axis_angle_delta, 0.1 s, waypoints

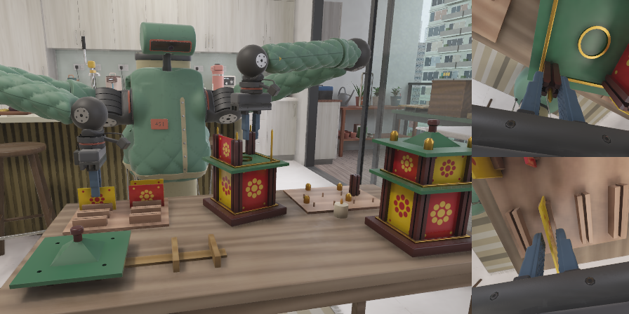R 556 -238 825, 0 0 -100, 100 -6 0, 17. L 572 193 964, -1 -1 -100, 25 -97 0, 20. Camera 1490 -108 1115, -94 26 -22, 27 96 1

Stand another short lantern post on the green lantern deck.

right position: 0.0 0.0 0.0; rotation: 0.09 0.74 -0.67 0.3; gripper: 0.0
left position: 0.0 0.1 0.1; rotation: -0.08 -0.99 0.06 0.2; gripper: 3.8
